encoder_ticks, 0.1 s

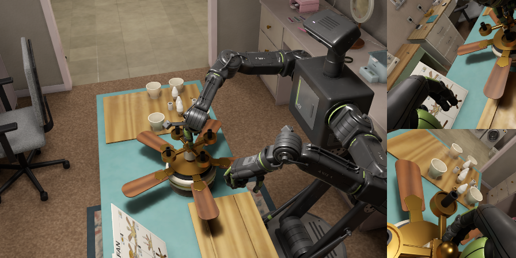R joints 103 -2 -113 60 94 -109 148, 522 -61 212, 1 0 -100, -4 -100 0, 21, tips 13 27 124, 24 62 125, 7 63 125, -10 43 56, -22 42 51. L joints 119 77 -94 102 107 -76 -7, 433 346 368, 0 -1 -100, -82 57 0, 49, tips 15 -15 124, 24 -78 125, 6 -79 126, -9 -40 66, -22 -39 60. Torso joints 460. Base. Camera 709 1088 1220, -14 -77 -63, -98 21 -4
3215,2022,761,2731,3120,810,3737,21,13,27,124,24,62,125,7,63,125,-10,43,56,-22,42,51,3403,2920,980,3209,3265,1183,1973,49,15,-15,124,24,-78,125,6,-79,126,-9,-40,66,-22,-39,60,460,0,0,2048

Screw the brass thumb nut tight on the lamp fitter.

3213,2021,762,2722,3122,808,3732,6,19,49,118,22,51,122,6,53,121,-10,44,55,-21,41,52,3403,2920,980,3208,3265,1184,1973,49,15,-14,124,24,-78,125,6,-79,126,-9,-40,66,-21,-39,59,460,0,0,2048
